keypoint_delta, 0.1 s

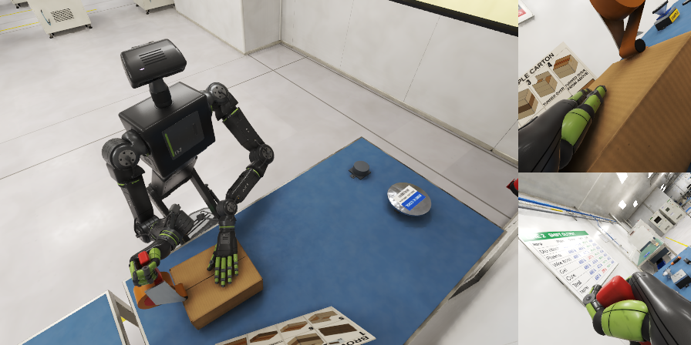R -298 673 227, 33 -7 -94, -92 -25 -30, 0, tips 49 67 95, 19 34 75, 5 32 75, -8 27 74, -19 28 73. L -166 1000 414, 0 92 -40, -1 40 92, 31, tips 56 -103 75, 27 -144 97, 4 -154 101, -17 -145 97, -40 -123 85. Base. Camera 1851, -2 75 66, 100 3 0

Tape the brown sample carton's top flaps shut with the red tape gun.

R501502501501501500501501500t497508494i500500498m500500497r500500497l502500497 L502505499500497494500510519t500499500i500502503m500506506r500502503l500500500 B500500500
